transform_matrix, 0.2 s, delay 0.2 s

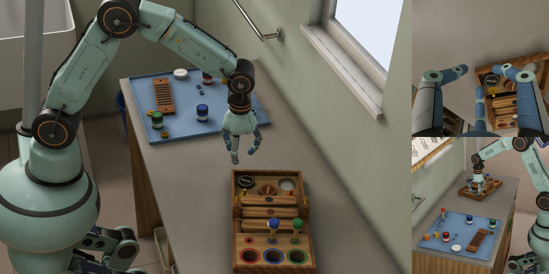R 438 -154 84, 1 -1 -100, 45 -89 1, 52, tips 0 -34 146, 29 17 146, -30 16 146. Base. Camera -55 -1416 1189, 24 75 -61, 95 -30 0
matrix: 0.893 0.449 0.007 0.438 0.449 -0.893 -0.012 -0.154 0.001 0.014 -1.000 0.084; gripper: 0.052; thumb: 0.000 -0.034 0.146; index: 0.029 0.017 0.146; middle: -0.030 0.016 0.146
base: 0.000 0.000 0.000

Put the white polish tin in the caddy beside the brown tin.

matrix: 0.854 0.520 0.004 0.434 0.520 -0.854 -0.006 -0.055 0.001 0.007 -1.000 0.088; thumb: 0.000 -0.035 0.146; middle: -0.030 0.017 0.146
